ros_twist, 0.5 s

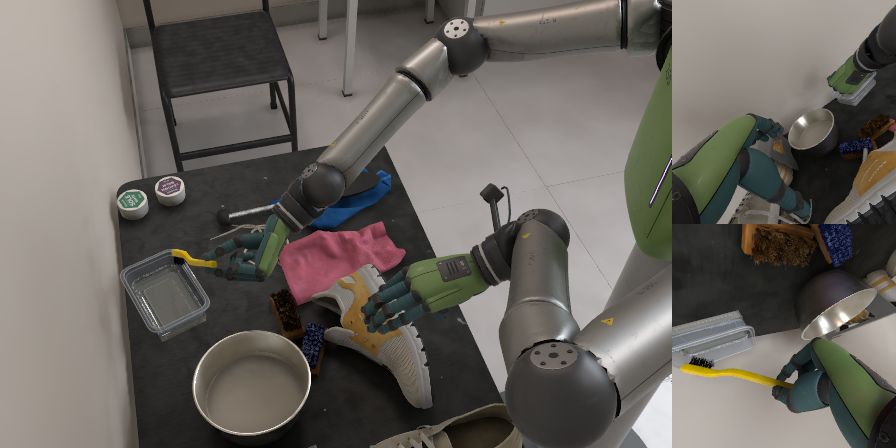R 758 93 171, 97 24 -7, -22 71 -66, 0, tips 16 38 124, 17 57 126, 7 45 63, -11 43 56, -22 42 51. L 439 199 240, 33 9 -94, -88 -32 -34, 96, tips 15 12 123, 21 -106 124, 4 -106 125, -13 -107 122, -28 -103 103. Camera 462 805 1101, 9 -66 -75, -99 -13 0

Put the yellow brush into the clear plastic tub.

right_twist: {linear: {x: 0.008, y: 0.017, z: -0.033}, angular: {x: -0.13, y: -0.16, z: 0.20}}
right_gripper: {position: 0.000}
right_thumb: {thumb_x: 0.000, thumb_y: 0.000, thumb_z: 0.000}
right_index: {index_x: 0.000, index_y: 0.000, index_z: 0.000}
right_middle: {middle_x: 0.000, middle_y: 0.000, middle_z: 0.000}
right_ring: {ring_x: 0.000, ring_y: 0.000, ring_z: 0.000}
right_little: {little_x: 0.000, little_y: 0.000, little_z: 0.000}
left_twist: {linear: {x: 0.000, y: 0.000, z: 0.000}, angular: {x: 0.00, y: 0.00, z: 0.00}}
left_gripper: {position: 0.096}
left_thumb: {thumb_x: 0.000, thumb_y: 0.000, thumb_z: 0.000}
left_index: {index_x: 0.000, index_y: 0.000, index_z: 0.000}
left_middle: {middle_x: 0.000, middle_y: 0.000, middle_z: 0.000}
left_ring: {ring_x: 0.000, ring_y: 0.000, ring_z: 0.000}
left_little: {little_x: 0.000, little_y: 0.000, little_z: 0.000}
